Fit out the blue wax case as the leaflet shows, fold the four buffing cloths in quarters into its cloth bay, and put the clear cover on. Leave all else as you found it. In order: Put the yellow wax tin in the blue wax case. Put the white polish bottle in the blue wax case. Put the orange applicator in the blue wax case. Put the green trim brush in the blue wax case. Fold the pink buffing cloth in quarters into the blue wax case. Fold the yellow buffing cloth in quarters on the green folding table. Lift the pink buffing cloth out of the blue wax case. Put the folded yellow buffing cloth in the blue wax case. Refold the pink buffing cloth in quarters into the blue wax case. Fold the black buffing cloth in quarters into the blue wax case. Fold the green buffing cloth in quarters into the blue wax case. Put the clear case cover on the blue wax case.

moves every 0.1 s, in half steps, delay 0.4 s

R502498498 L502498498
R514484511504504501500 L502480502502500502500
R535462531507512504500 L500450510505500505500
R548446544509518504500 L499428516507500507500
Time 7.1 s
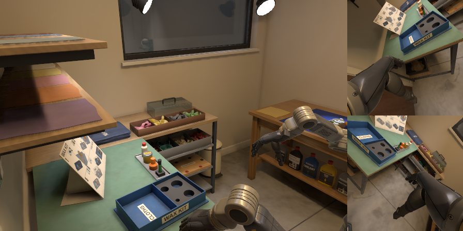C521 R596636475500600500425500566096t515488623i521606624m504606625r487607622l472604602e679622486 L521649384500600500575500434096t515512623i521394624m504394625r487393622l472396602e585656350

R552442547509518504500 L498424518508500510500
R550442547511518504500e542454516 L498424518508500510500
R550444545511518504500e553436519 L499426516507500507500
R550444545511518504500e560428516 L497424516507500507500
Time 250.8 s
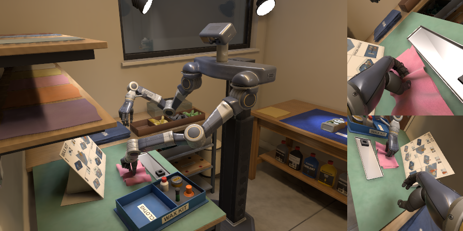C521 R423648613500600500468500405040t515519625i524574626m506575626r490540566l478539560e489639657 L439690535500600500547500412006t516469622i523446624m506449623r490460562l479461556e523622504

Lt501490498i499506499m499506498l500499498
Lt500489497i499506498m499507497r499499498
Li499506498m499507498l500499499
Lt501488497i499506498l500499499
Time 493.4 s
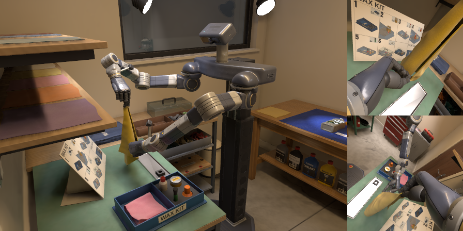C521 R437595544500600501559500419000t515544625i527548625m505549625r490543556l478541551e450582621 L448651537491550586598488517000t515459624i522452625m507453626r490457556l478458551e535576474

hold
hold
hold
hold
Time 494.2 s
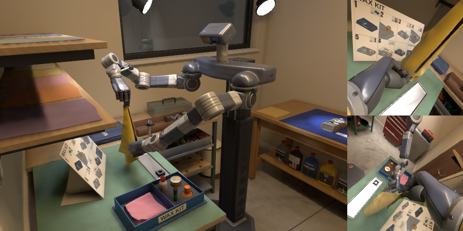C521 R437595544500600501559500419000t515544625i527548625m505549625r490543556l478541551e450582621 L448651537491550586598488517000t515459624i522452625m507453626r490457556l478458551e535576474

hold
hold
hold
hold
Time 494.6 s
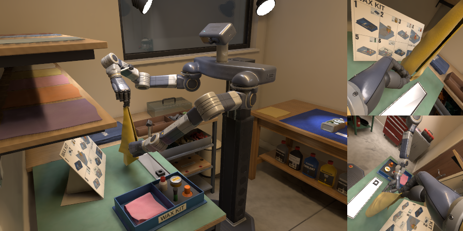C521 R437595544500600501559500419000t515544625i527548625m505549625r490543556l478541551e450582621 L448651537491550586598488517000t515459624i522452625m507453626r490457556l478458551e535576474

hold
hold
hold
hold
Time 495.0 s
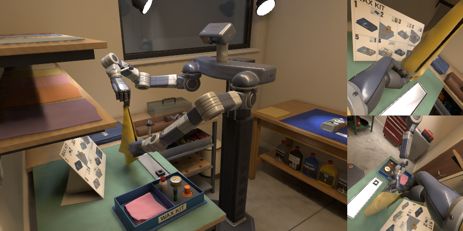C521 R437595544500600501559500419000t515544625i527548625m505549625r490543556l478541551e450582621 L448651537491550586598488517000t515459624i522452625m507453626r490457556l478458551e535576474

hold
hold
hold
hold
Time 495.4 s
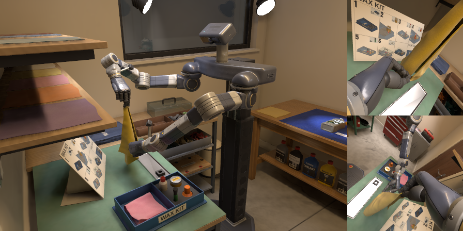C521 R437595544500600501559500419000t515544625i527548625m505549625r490543556l478541551e450582621 L448651537491550586598488517000t515458624i522452625m507453626r490457556l478458551e535576474

hold
hold
hold
hold
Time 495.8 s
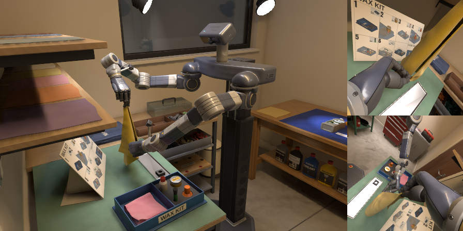C521 R437595544500600501559500419000t515544625i527548625m505549625r490543556l478541551e450582621 L448651537491550586598488517000t515458624i522452625m507453626r490457556l478458551e535576474

hold
hold
hold
hold
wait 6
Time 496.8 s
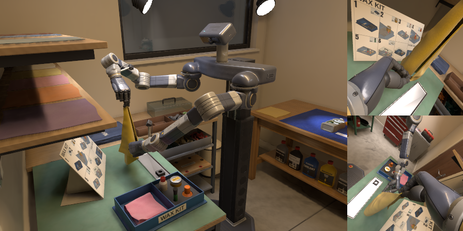C521 R437595544500600501559500419000t515544625i527548625m505549625r490543556l478541551e450582621 L448651537491550586598488517000t515458624i522452625m507453626r490457556l478458551e535576474

hold
hold
hold
hold
hold
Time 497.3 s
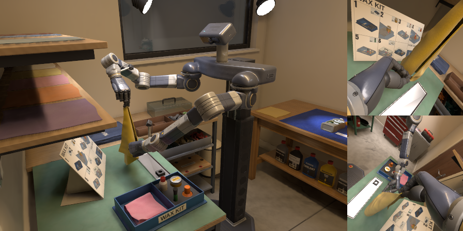C521 R437595544500600501559500419000t515544625i527548625m505549625r490543556l478541551e450582621 L448651537491550586598488517000t515458624i522452625m507453626r490457556l478458551e535576474

hold
hold
hold
R505496505498504500500 L511496498498494502500
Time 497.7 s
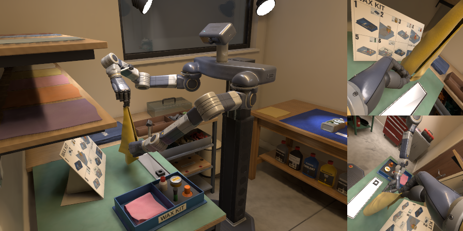C521 R437595544500600501559500419000t515544625i527548625m505549625r490543556l478541551e450582621 L448651537491550586598488517000t515458624i522452625m507453626r490457556l478458551e535576474

R508496510498510500500 L518492493496490501500
R509496516500518498500 L526486491494486501500
R508498522500524498500 L531484488492482500500
R509500524498526498500 L533486488492480500500
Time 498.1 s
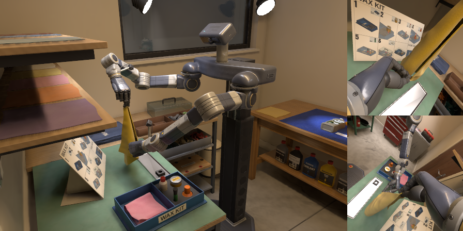C521 R437594544500600500558500418000t515544625i527548625m505549625r490543556l478541551e450582621 L449651537490551586598488519000t515458624i522452625m507453626r490457556l478458551e536576473

R510502522498526498500e504508542 L533486488494478501500
R510504520500526498500 L533484488491478502500
R513504519501528496500 L533482486491480502500
R513506519499528496500 L531484486491480502500
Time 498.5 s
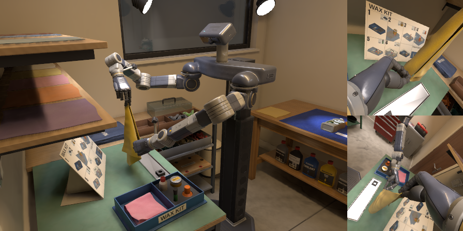C521 R438594548501600500544499410000t515544625i527548625m505549625r490543556l478541551e450585629 L454648534479555581594490531000t515458624i522452625m507453626r490457556l478458551e547579466

R510508520498526498500 L531484488492480500500
R510508520500526498500 L529484489492480500500
R511510518500526498500 L529484489492480500500
R511512518498526498500 L527484489491478502500
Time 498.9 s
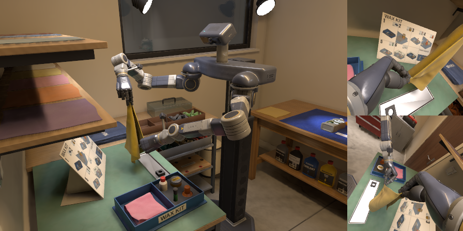C521 R441596553504600499524498403000t515544625i527548625m505549626r490543556l478541551e452587638 L460645531466560573588494547000t515459624i522452625m507453626r490457556l478458551e561593460

R509510518498526498500e513506535 L525482489489480502500
R505510517500528498500 L520480490488488498500
R503510517500528498500 L514478489485496493500e485446491
R499512516498526498500 L510478490484502489500e477426491
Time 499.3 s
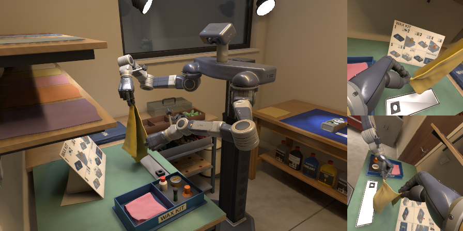C521 R442598557505600497502497400000t515544625i527548625m505549626r490543556l478541551e454590645 L466641527453564561578498562000t515459624i522452625m507453626r490457556l478458551e568602460

R497512516498526498500 L508476491482504486500
R495512515501526496500 L504476493482506486500
R495512515501526496500 L504476493482506488500
R495512515500526498500 L504474491482506488500
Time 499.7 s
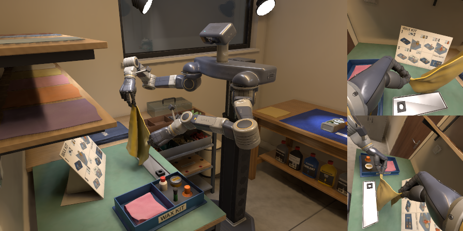C521 R442601560506600496484497401000t515544625i527548625m505549626r490543556l478541551e457591652 L469638525455572553576501564000t515459624i522452625m507453626r490457556l478458551e567594459

R495512513498528498500 L504472491482506486500e481426513
R496512511498528498500 L502472490482506486500e483426515
R498514510500526498500 L502474490482506488500e487440516
R498516510500526498500e509494516 L502476490482506488500
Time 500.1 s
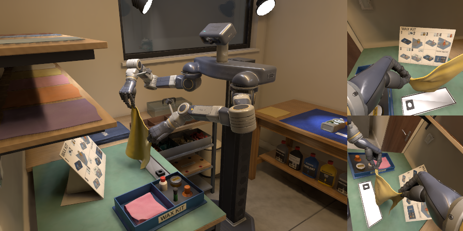C521 R441604564507600494462498407000t515544625i527548625m505549626r490543556l478541551e460592656 L470632522466584543579502561000t515459624i522452625m507453626r490457556l478458551e563579459

R498518508500526498500 L504476491482506488500e487468514
R501518506500526498500 L504474493482506488500e486488509
R501518504498526498500 L504474491480506486500e485500505
R501520504498528498500 L502474490482506486500e482502507
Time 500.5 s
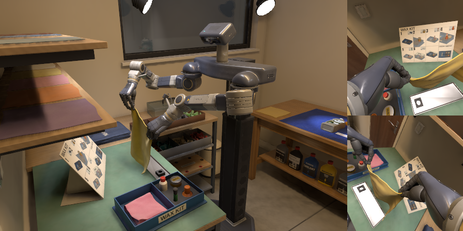C521 R440607565508599492446498416000t516544625i527548625m505549626r490543556l478541551e462592660 L470628520474591534582502557000t515459624i522452625m507453626r490457556l478458551e560565463

R504520503500528498500 L502476492482506486500e482492509
R504522501500526498500 L504478493482506488500e482492511
R504520499500526498500 L504476493482506488500e480500508
R506518499500522498500 L504482493485504491500
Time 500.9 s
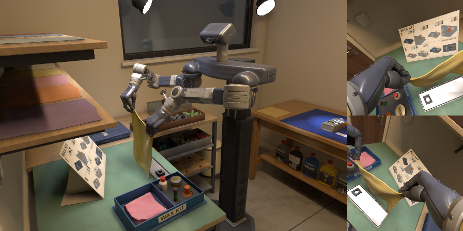C521 R439612567508599490429499430000t516544625i527548625m505549626r490543556l478541551e463592662 L471622517486597520585501553000t515459625i522452625m507453626r490457556l478458551e557564464

R504512499500514500500 L503486495491502494500
R504506499500508500500 L503492496495502497500
hold
hold
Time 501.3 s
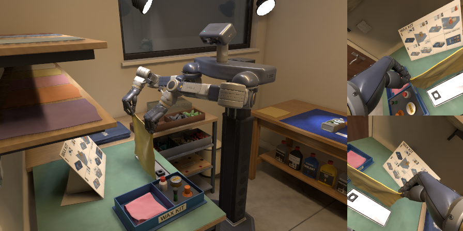C521 R439616566508599489418500442000t516544625i527548625m505549626r490543556l478541551e463592662 L471618515494599510587500550000t515459625i522452625m507453626r490457556l478458551e553562466

hold
hold
hold
hold
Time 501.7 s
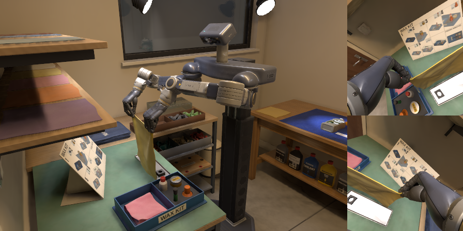C521 R440617566508599489416500445000t516544625i527548625m505549626r490543556l478541551e463592662 L471617515496600508587500549000t515459625i522452625m507453626r490457556l478458551e552561467

hold
hold
hold
hold
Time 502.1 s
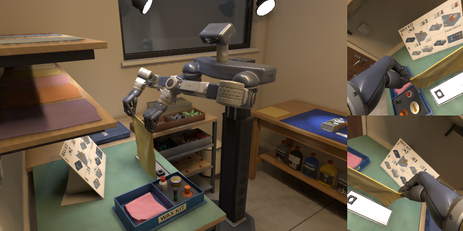C521 R440617566508599489416500445000t516544625i527548625m505549626r490543556l478541551e463592662 L471617515495600508587500549000t515459625i522452625m507453626r490457556l478458551e553561467

hold
hold
hold
hold
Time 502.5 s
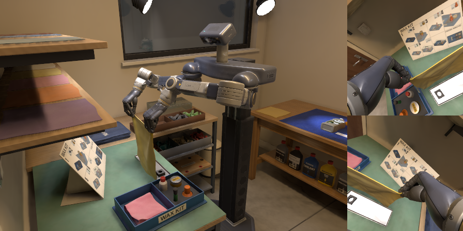C521 R440617566508599489416500445000t516544625i527548625m505549626r490543556l478541551e463592662 L471617515495600508587500549000t515459625i522452625m507453626r490457556l478458551e553561467

hold
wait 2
R498508498 L498508498
R493518495 L493518495
R487524491 L487524491
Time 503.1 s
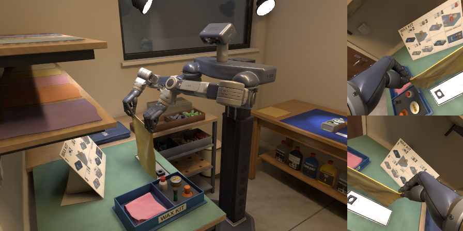C521 R440617566508599489416500445000t516544625i527548625m505549626r490543556l478541551e463592662 L471617515495600508587500549000t515459625i522452625m507453626r490457556l478458551e553561467

R484528489 L484528489
R482528488 L482530488500500500500
R482528488 L482530488
R482528488 L482528488
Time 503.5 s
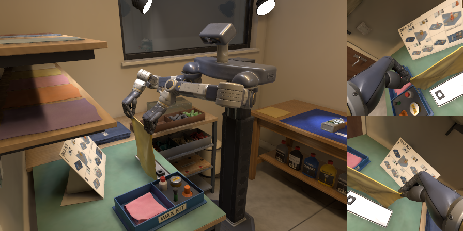C521 R438621565508599489416500445000t516544625i527548625m505549626r490543556l478541551e463594661 L470621514496600508587500549000t515459625i522452625m507453626r490457556l478458551e551564467

R480530488e496510489 L480528488e487514504
R480528488 L480528486
R480526488 L480526486
R478526486 L478526486
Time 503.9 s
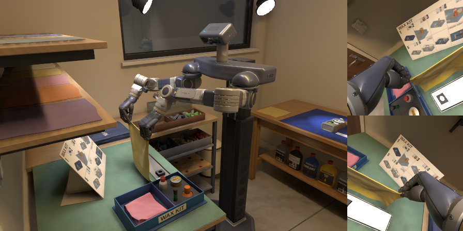C521 R433627562508599489416500445000t516544625i527548625m505549626r490543556l478541551e462598658 L465628511496600508587500549000t515459625i522452625m507453626r490457556l478458551e549568467

R478526486 L478526486
R476526485 L476526485
R476526485 L476526485
R476526485 L478526486e487514506
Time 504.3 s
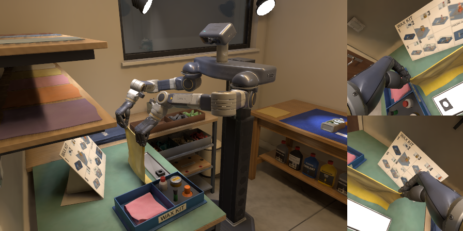C521 R428634559508599489416501445000t516544625i527548625m505549626r490543556l478541551e461600656 L460634508496600508587500549000t515459625i522452625m507453626r490457556l478458551e546572467

R478526486 L478526486
R478524486 L478526486
R478524488 L478524486
R478524486 L478524486
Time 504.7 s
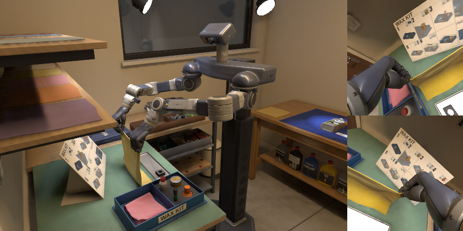C521 R422640556508599489416501445000t516544625i527548625m505549626r490543556l478541551e460603652 L454640505496600508587500549000t515459625i522452625m507453626r490457556l478458551e544576468

R478526486e492504480 L478526486
R478526486 L479526484
R476524485 L477526483e486516509
R478524486 L478524486
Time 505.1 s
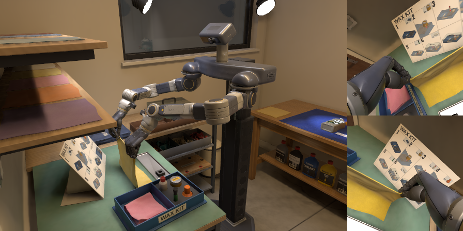C521 R416646553508599489416501445000t516544625i527548625m505549626r490543556l478541551e459606648 L448647501496600508587500549000t515459625i522452625m507453626r490457556l478458551e541580469

R480524486 L478524488
R478524486 L478526486
R478524486 L478524486
R484520489 L484520489
